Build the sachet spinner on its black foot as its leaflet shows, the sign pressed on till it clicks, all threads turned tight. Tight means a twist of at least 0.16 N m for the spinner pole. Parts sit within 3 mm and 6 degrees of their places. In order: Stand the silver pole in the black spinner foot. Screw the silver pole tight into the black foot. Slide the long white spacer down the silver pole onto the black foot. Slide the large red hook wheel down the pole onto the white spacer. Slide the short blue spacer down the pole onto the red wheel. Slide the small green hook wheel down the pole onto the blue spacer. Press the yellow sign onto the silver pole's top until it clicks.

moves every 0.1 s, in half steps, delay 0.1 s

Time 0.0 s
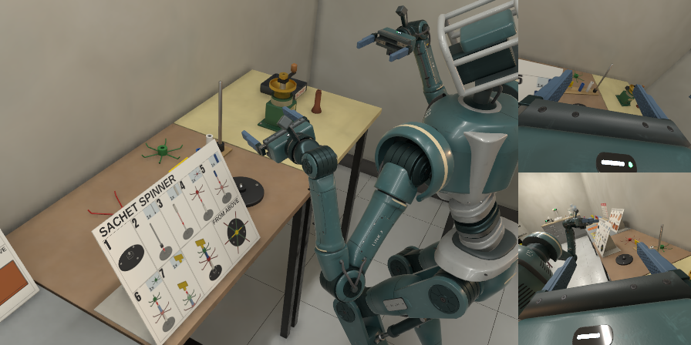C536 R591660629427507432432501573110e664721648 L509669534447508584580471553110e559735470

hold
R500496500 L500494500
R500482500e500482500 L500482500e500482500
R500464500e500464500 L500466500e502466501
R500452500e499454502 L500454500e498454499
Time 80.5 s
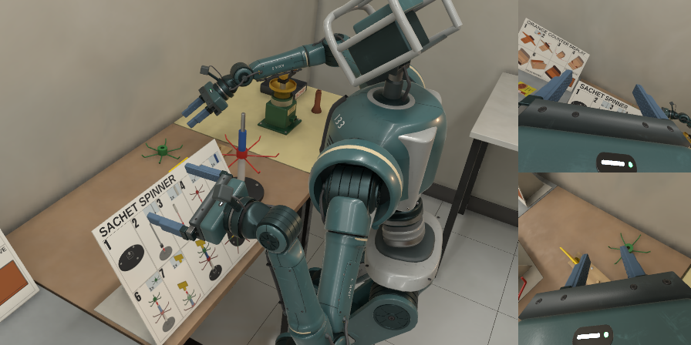C536 R453715608426561472464500593055e565664639 L466651439413508548544471585110e540717407

R431564542500518503500
R442566530501516502500
R454562520500514500500
R469548510498510501500
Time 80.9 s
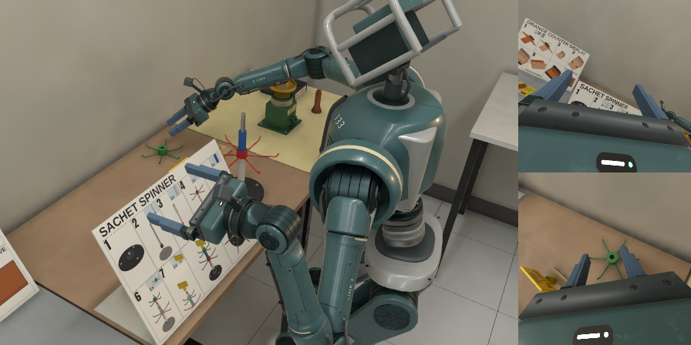C536 R438728617422560481476500597055e552672632 L466651439413508548544471585110e540717407

R481534503501508502500
R493518501
R497506500500502500500
hold
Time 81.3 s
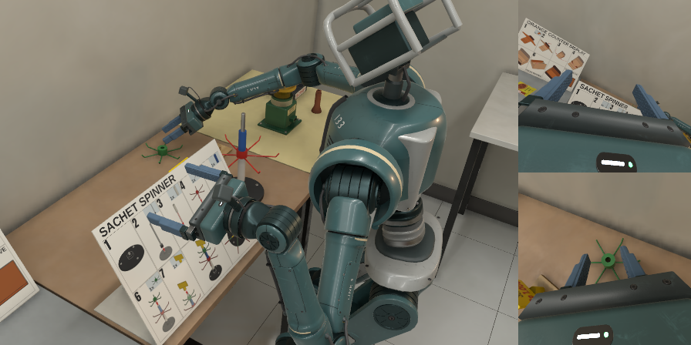C536 R433736618421559486482499598055e547676628 L466651439413508548544471585110e540717407

hold
R499518498
R495534497
R489544496
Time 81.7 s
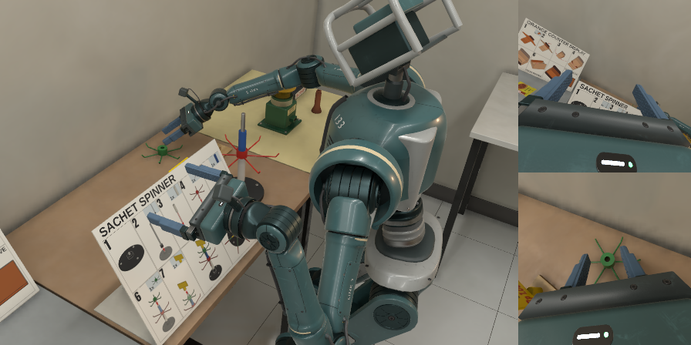C536 R433739618421559486482500598055e547677628 L466651439413508548544471585110e540717407

R483544498
R485540497
R489530499500500500460
R494518499500500500460
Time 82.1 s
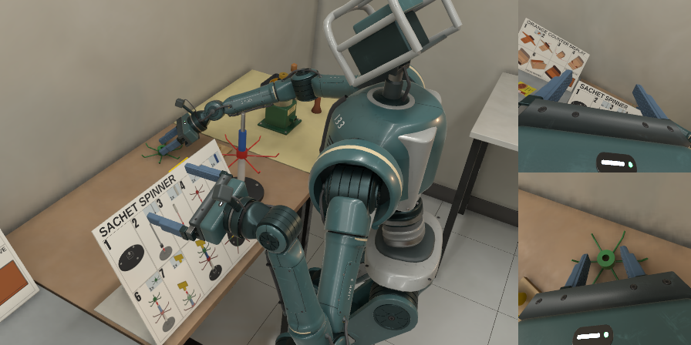C536 R430746617421559486482500598055e543686622 L466651439413508548544471585110e540717407

R497508500500500500460
R499500498500500500460
R500500500500500500467
hold
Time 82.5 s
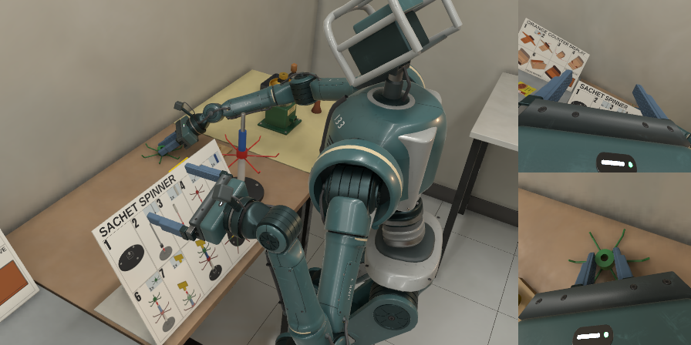C536 R429749617421559485482500598031e542688620 L466651439413508548544471585110e540717407

hold
R500478500
R500456500
R506436495
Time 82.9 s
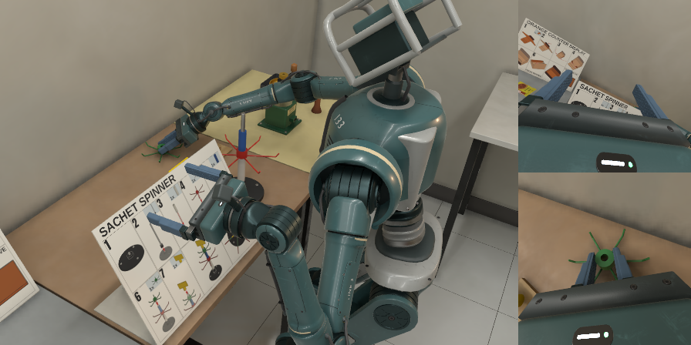C536 R429746617421559486482500598031e543687621 L466651439413508548544471585110e540717407

R515426487500496500500
R532422473500490500500
R549422459500486500500
R559424449500484500500e546436540
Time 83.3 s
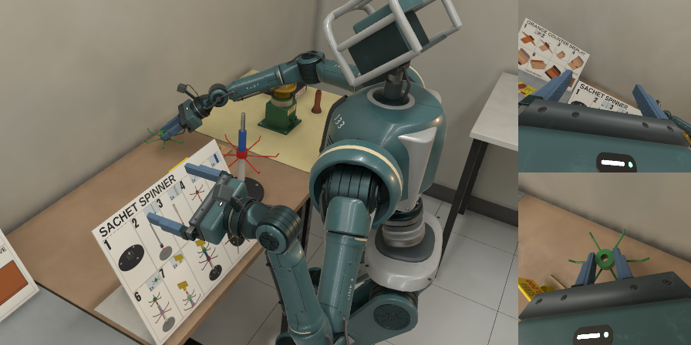C536 R434730613421559482477500597031e547674628 L466651439413508548544471585110e540717407

R562424446500482500500e549444534
R562426446499480498500
R563426445499480498500
R565426443500482500500
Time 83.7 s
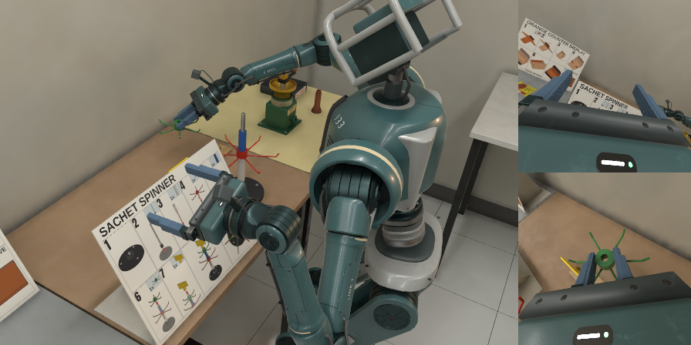C536 R448714602425559472465500594031e558662636 L466651439413508548544471585110e540717407

R565430443500482500500
R565432441500482500500
R567434439500482500500
R569434440500482500500e538474508
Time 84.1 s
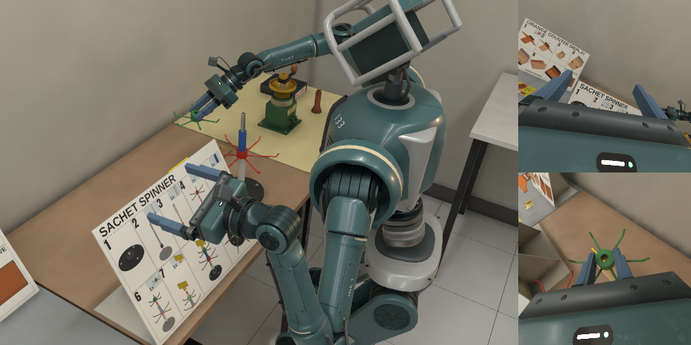C536 R460700591428559464455500589031e568656640 L466651439413508548544471585110e540717407

R569436440498482501500
R571440438500480500500
R574444439500480500500
R568450444499484498500
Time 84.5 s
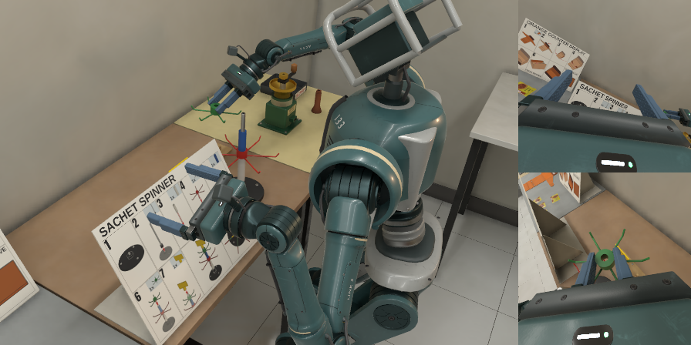C536 R476686578433559455443499582031e577652642 L466651439413508548544471585110e540717407

R557456450499486498500
R540468464500488500500
R528478477500492500500
R514488488
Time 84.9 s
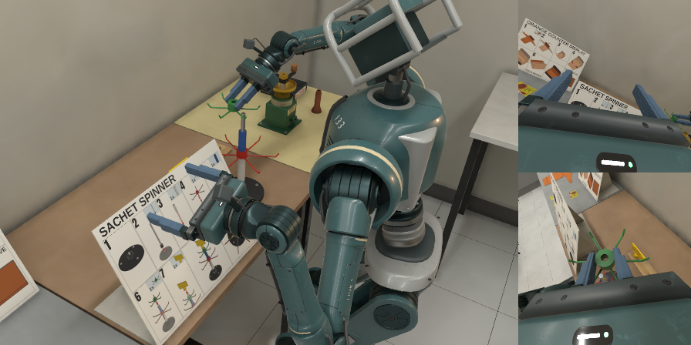C536 R489677567439559448435500576031e581650642 L466651439413508548544471585110e540717407

hold
hold
hold
R512508505
R526514509500502500500
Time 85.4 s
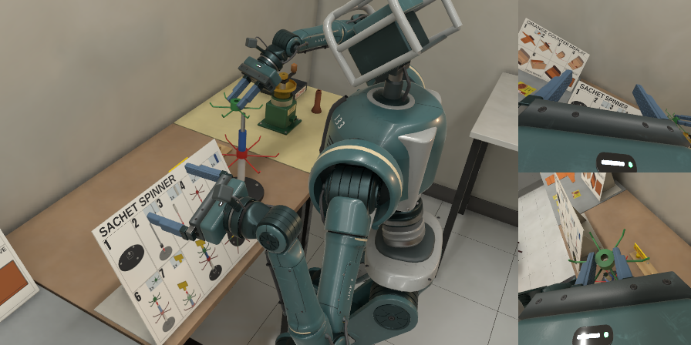C536 R490676566440559447434500575031e582650642 L466651439413508548544471585110e540717407

R523518509
R515520506
R507522502500500500500
R503524500e506500501
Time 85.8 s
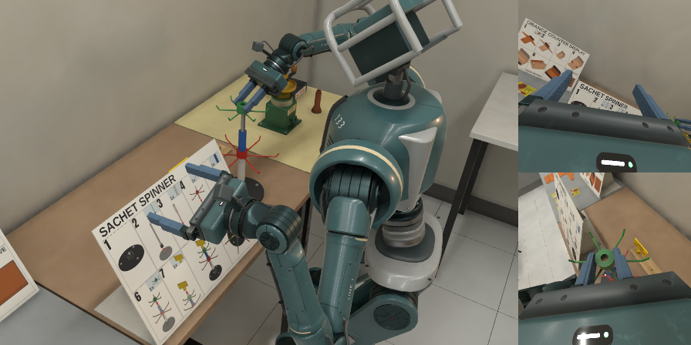C536 R495679568439559447435500576031e587652643 L466651439413508548544471585110e540717407

R498532501
R498540501
R500546500
R500544500
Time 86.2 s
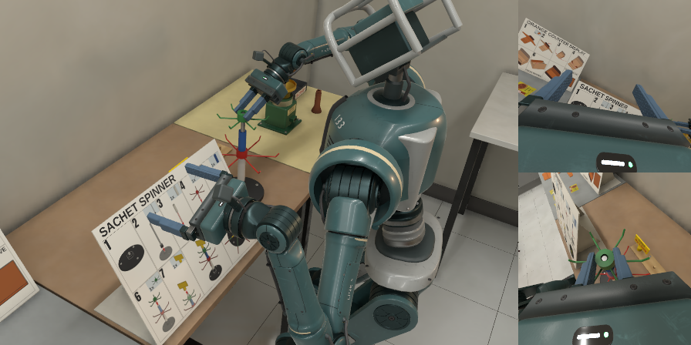C536 R495686568439559447435500576031e588653643 L466651439413508548544471585110e540717407

R500534500
R500524500
R500512500
hold
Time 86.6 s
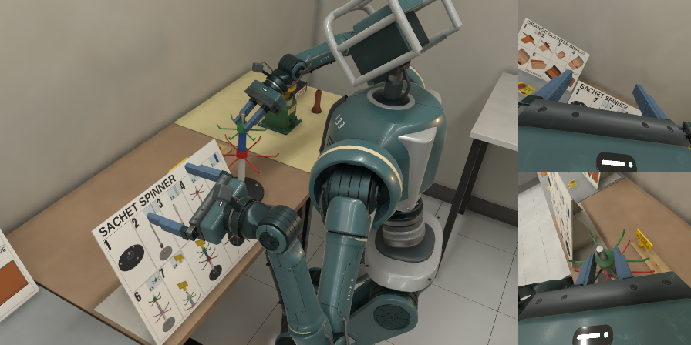C536 R495694568439559447435500576031e587656643 L466651439413508548544471585110e540717407

hold
R497502500
R497500500500500500520
hold
hold
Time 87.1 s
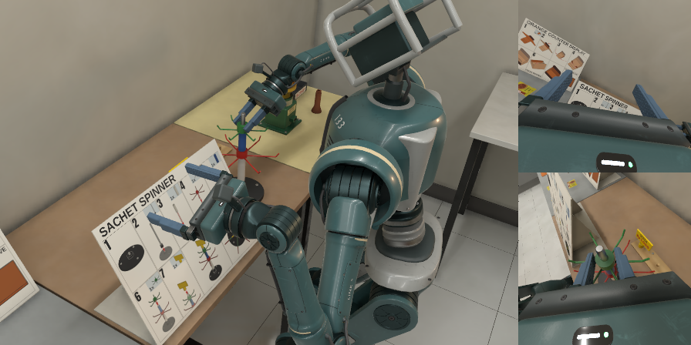C536 R495694568439559447435500576039e587656643 L466651439413508548544471585110e540717407

hold
R503498500
R513488510
R524478522
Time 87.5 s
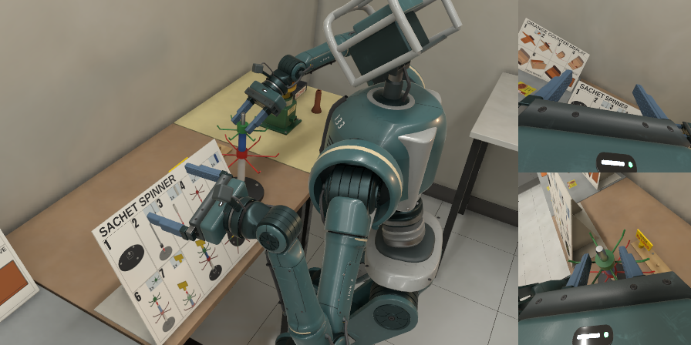C536 R495694568439559447435500576051e587656643 L466651439413508548544471585110e540717407

R534466537
R532464551
R504484564502494499500
R466510572502490499500
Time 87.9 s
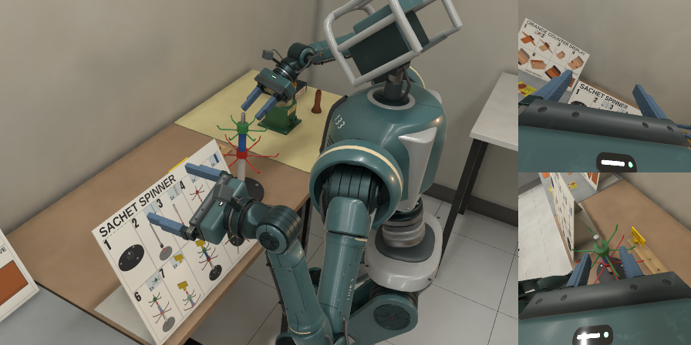C536 R501687575438559447435500576051e599657643 L466651439413508548544471585110e540717407

R442526571500488500500
R433536566500486500479
R426542551502486499500e429498502
R419544537502488499500e415502498
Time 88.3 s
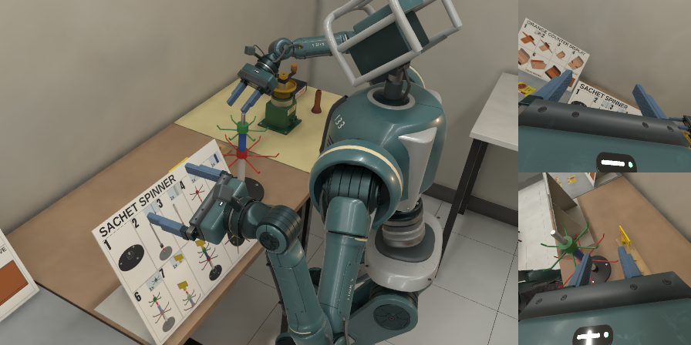C536 R489693592445559442427500569043e594658644 L466651439413508548544471585110e540717407

R412546513503488500500e404508491
R413546489503488500500e398514484
R417542465503488500500
R421540449503488500500
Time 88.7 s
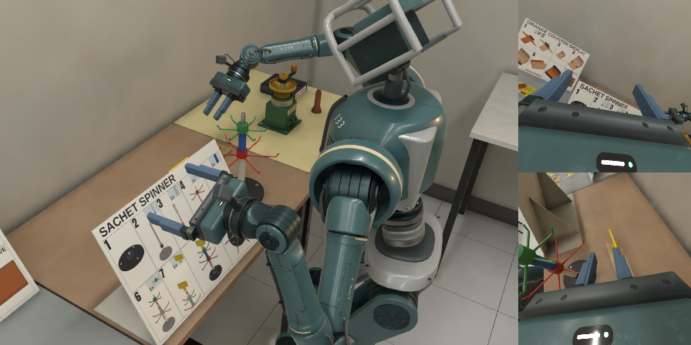C536 R470703593451560437421500561030e573659642 L466651439413508548544471585110e541717407

R426540439502488499500
R430544438500488500500
R445550450501490502500
R462556461503490500500
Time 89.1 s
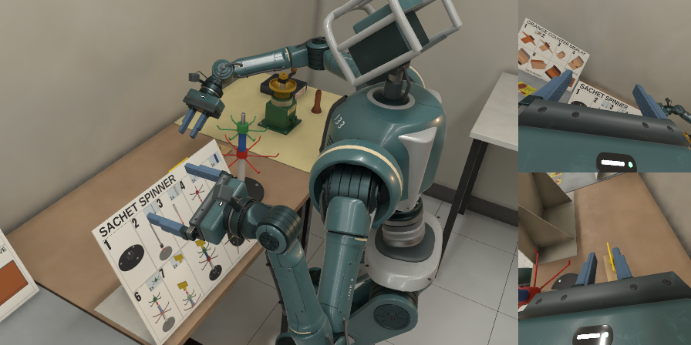C536 R454713581458561433415500553030e552665633 L466651439413508548544471585110e540717407

R480548475
R490536485500496500500
R496516495
hold
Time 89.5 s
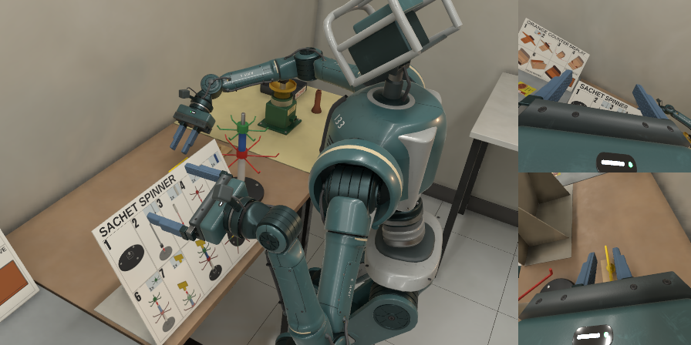C536 R450722576461561431413500549030e544671627 L466651439413508548544471585110e540717407

hold
R500500500
R500504500
R500518497
R498536494
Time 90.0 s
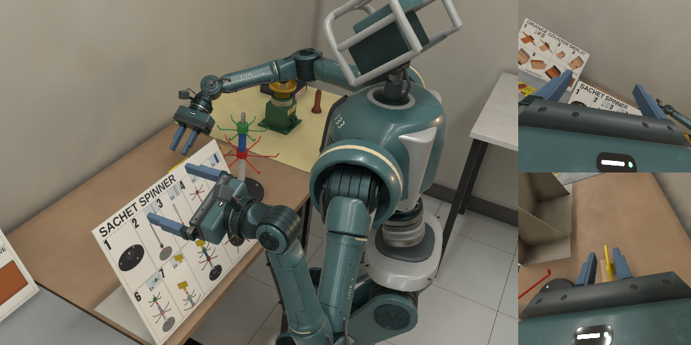C536 R450723576461561431413500549030e544672627 L466651439413508548544471585110e540717407

R495548491500502500500
R494552490
R494552487e489522483
R493550488
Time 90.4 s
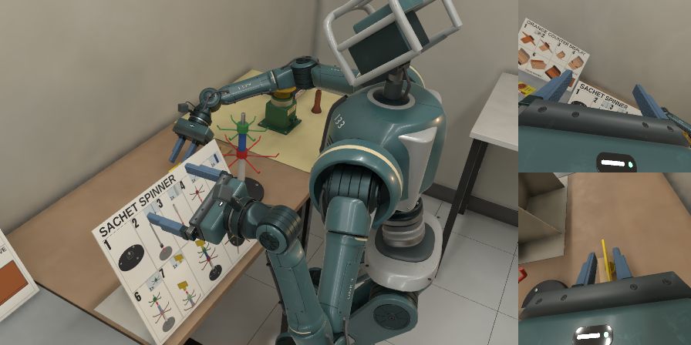C536 R449733574461561432413500550030e542677624 L466651439413508548544471585110e540717407

R492540491
R496530493500500500470
R499516496
R499508498
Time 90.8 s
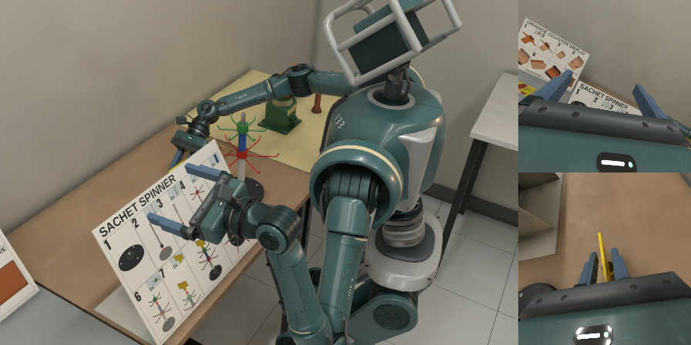C536 R448741572461561431413500550020e540681620 L466651439413508548544471585110e540717407

hold
hold
hold
R500482500
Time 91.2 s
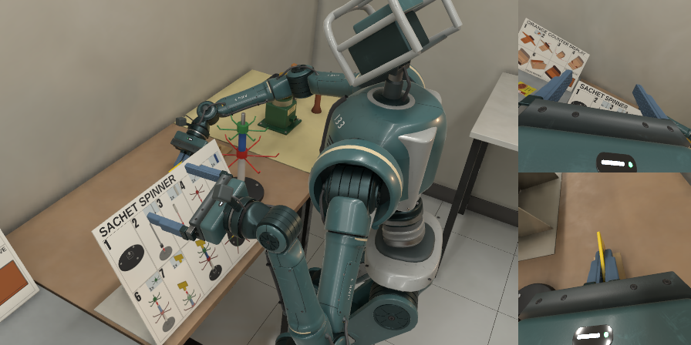C536 R448742571461561432413500550004e539682620 L466651439413508548544471585110e540717407

R500462500
R503442500
R509428498
R519418497
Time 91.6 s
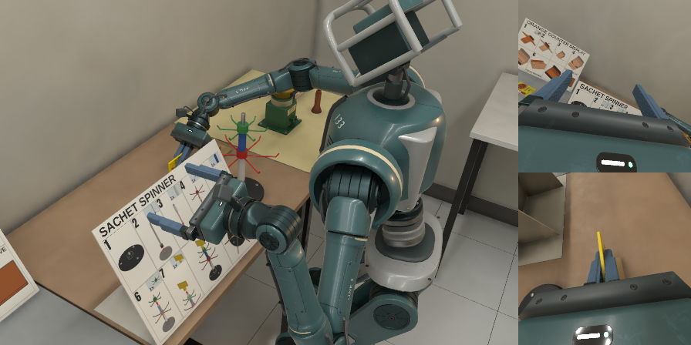C536 R448732571460561432413500550004e540678622 L466651439413508548544471585110e540717407

R526412497
R532408494e527442529
R536406493e532436528
R538406492e533444524
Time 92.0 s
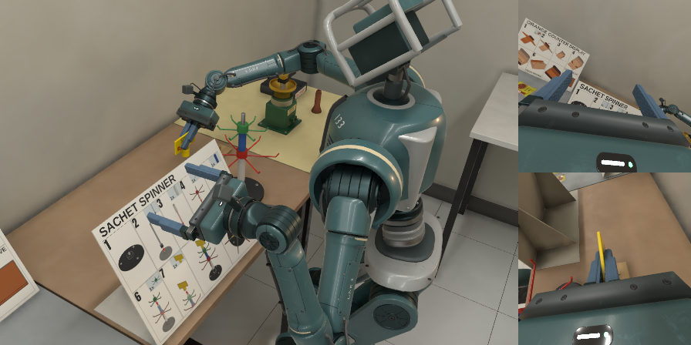C536 R453715571460561432414500550004e546666629 L466651439413508548544471585110e540717407

R538404492500498500500e532452520
R539406494e533454517
R542408494e537454516
R549414493
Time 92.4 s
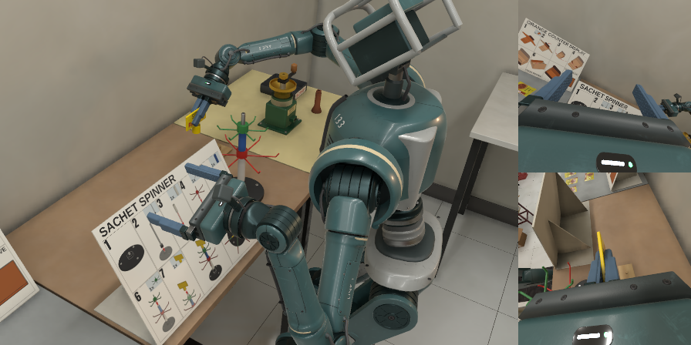C536 R463692569460562432413499550004e553654634 L466651439413508548544471585110e541717407

R559420490
R573430488
R581444487
R578464487
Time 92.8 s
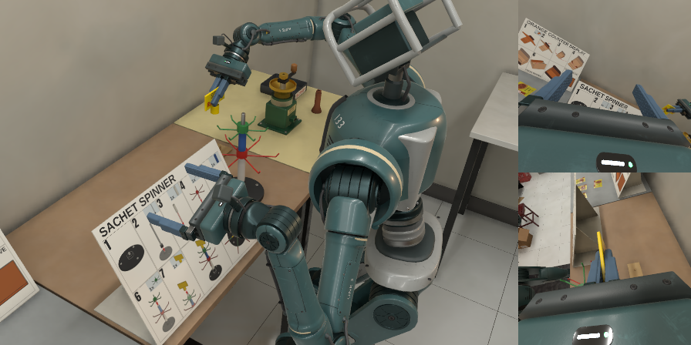C536 R477675567460562432413499550004e564647638 L466651439413508548544471585110e540717407

R569478489
R553488492e545494510
R535496495
R516500497
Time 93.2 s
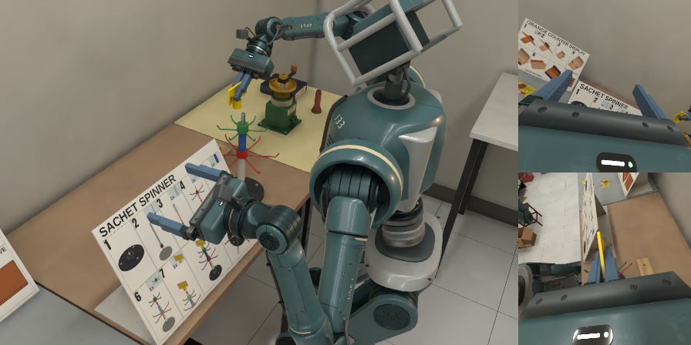C536 R491671565460561432413499550004e576645641 L466651439413508548544471585110e540717407

R504500499
hold
hold
R508508501
R516516500500502500500
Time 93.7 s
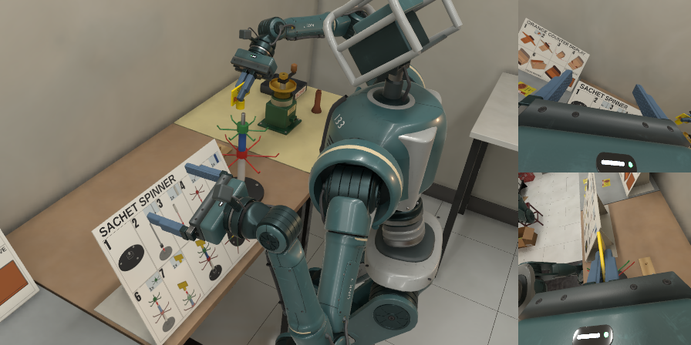C536 R492671565461561432413500549004e577645641 L466651439413508548544471585110e540717407

R513520500
R506522501
R502522499
R500520500
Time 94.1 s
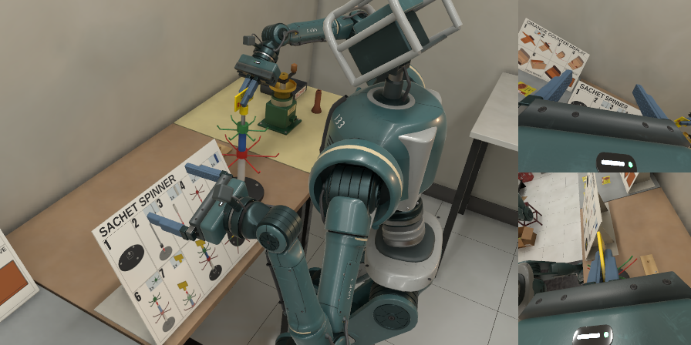C536 R494675565460561432414500550004e580647642 L466651439413508548544471585110e540717407

R500520500
R500520500
hold
hold
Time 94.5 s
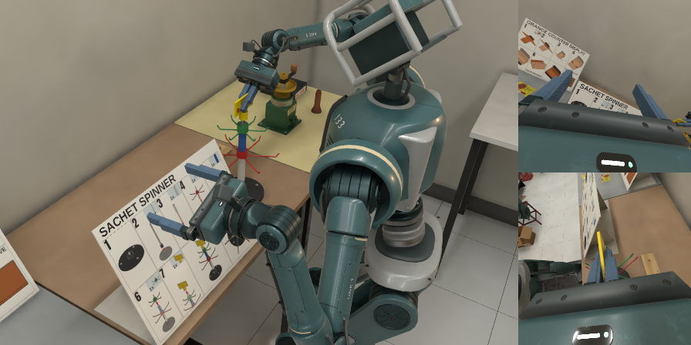C536 R494679565460561432414500550004e580648642 L466651439413508548544471585110e540717407

hold
R499508498
R499516498
R500522500
R502528499
R500532497
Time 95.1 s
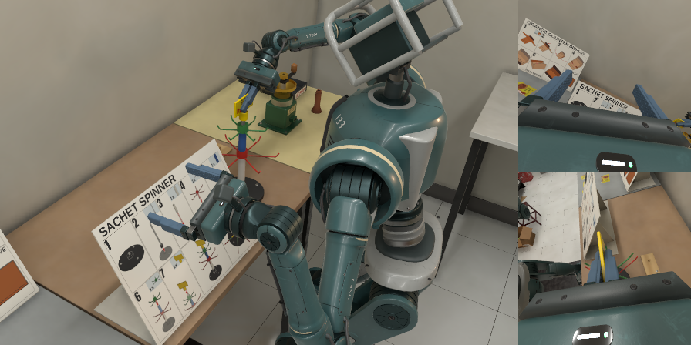C536 R494679565460561432414499550004e580649642 L466651439413508548544471585110e541717407

R500538497
hold
hold
R500526497
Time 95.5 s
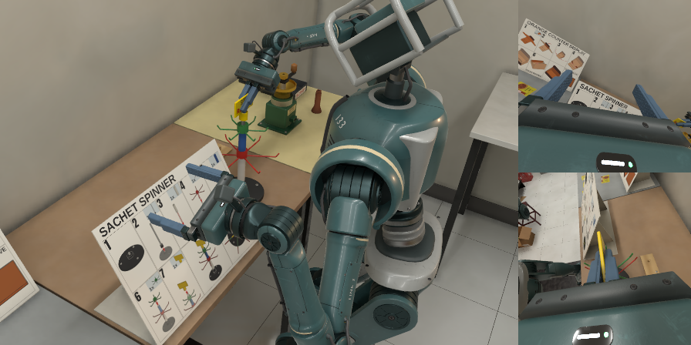C536 R494679565459561432414499550005e580649642 L466651439413508548544471585110e541717407

R502516499
R502504499
R500496497
R502494499
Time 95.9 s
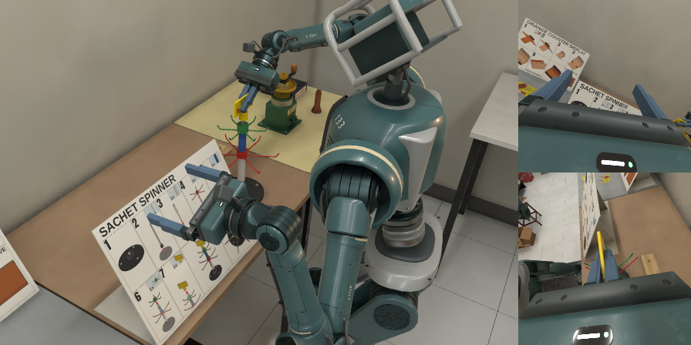C536 R494680565460561431414500550004e580649642 L466651439413508548544471585110e540717407

R502494499
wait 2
R502496499
R500500500503500500520
hold
